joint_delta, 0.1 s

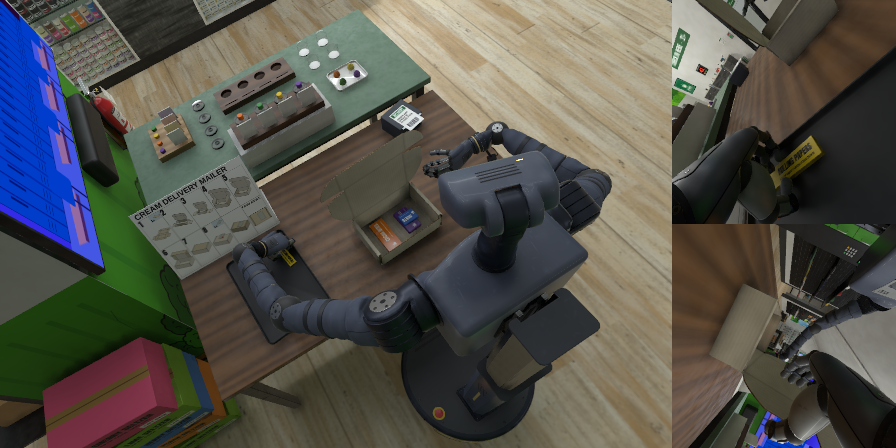R joints 14 48 -19 93 125 -64 -163, 516 -197 964, 73 63 -26, -65 76 1, 62, tips 15 8 124, 21 85 125, 4 85 125, -12 86 121, -27 88 109. L joints 50 41 -52 42 105 -66 -105, 610 380 806, 21 3 -98, -17 99 -1, 13, tips 17 -27 106, 17 -66 107, 7 -44 72, -10 -40 64, -21 -39 57. Torso joints 750. Base. Camera -156 301 2111, 50 -9 -86, -49 -85 -19

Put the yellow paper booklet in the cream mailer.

R501500499500499500501501t500500500i500500500m500500500r500500500l500499500 L500501497504495501506487t501495498i501506498m500500497r500500497l501500498 B500500500
